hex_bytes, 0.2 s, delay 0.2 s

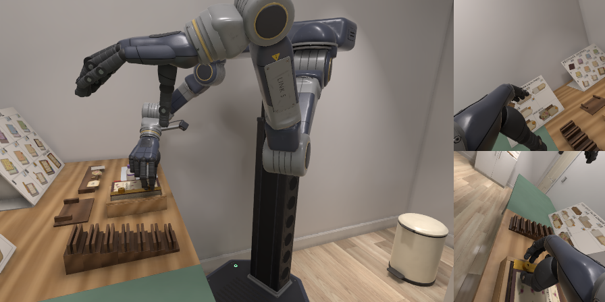R -220 291 710, 0 99 -11, 3 -11 -99, 24, tips 15 27 124, 23 66 125, 6 66 126, -10 40 66, -22 39 59. L -152 33 404, -46 87 17, 88 44 16, 96, tips 15 12 123, 21 -106 124, 4 -106 125, -13 -107 122, -28 -104 102. Base. Camera 371, 0 25 97, 100 -2 0

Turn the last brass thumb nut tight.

7FC7FF7F580684C4CCC24800800800800800800800800800800800800800800800800800800800800800000800800800800800800800800800800800800800800800800800800
